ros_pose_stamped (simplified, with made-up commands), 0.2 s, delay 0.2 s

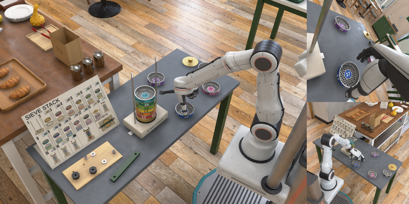R 496 -88 71, -15 -7 -99, 43 -90 0, 120, tips 22 -5 176, 34 137 178, 9 137 177, -14 57 94, -30 55 85. Base. Camera 7 1006 1303, 38 -59 -72, -84 -54 0
pose: {position: {x: 0.4961, y: -0.0879, z: 0.0707}, orientation: {x: 0.971, y: 0.222, z: -0.082, w: 0.019}}
gripper: {position: 0.1205}
thumb: {thumb_x: 0.0216, thumb_y: -0.0047, thumb_z: 0.1763}
index: {index_x: 0.0336, index_y: 0.1372, index_z: 0.1779}
middle: {middle_x: 0.0092, middle_y: 0.1369, middle_z: 0.1775}
ring: {ring_x: -0.0139, ring_y: 0.0571, ring_z: 0.0937}
little: {little_x: -0.0300, little_y: 0.0554, little_z: 0.0848}
base: {forward: 0.0000, left: 0.0000, turn_left: 0.000}

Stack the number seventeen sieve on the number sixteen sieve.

pose: {position: {x: 0.4996, y: -0.0858, z: 0.0396}, orientation: {x: 0.971, y: 0.222, z: -0.082, w: 0.019}}
gripper: {position: 0.0965}
thumb: {thumb_x: 0.0217, thumb_y: 0.0103, thumb_z: 0.1763}
index: {index_x: 0.0336, index_y: 0.1234, index_z: 0.1779}
middle: {middle_x: 0.0092, middle_y: 0.1236, middle_z: 0.1775}
little: {little_x: -0.0304, little_y: 0.0553, little_z: 0.0850}
